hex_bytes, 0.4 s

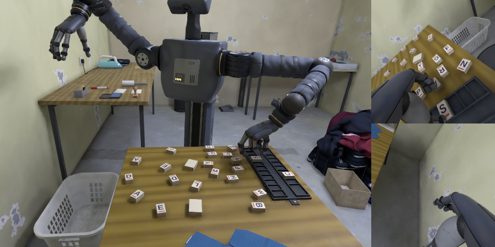R -381 98 846, 0 100 0, -38 0 -93, 96, tips 15 -12 123, 21 106 124, 4 106 125, -13 107 122, -28 104 102. L 264 418 765, 0 100 0, 100 0 2, 53, tips 15 -12 124, 24 -80 125, 7 -81 126, -9 -40 62, -21 -39 55. Base. Camera 465, 1 38 93, 100 -3 0

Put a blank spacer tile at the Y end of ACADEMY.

80080080080080080000080080080080080080080080080080080080080080080077642A7637FE7FD9A171D7FE7F37FF8008008008008008008008008007FE803824800800800
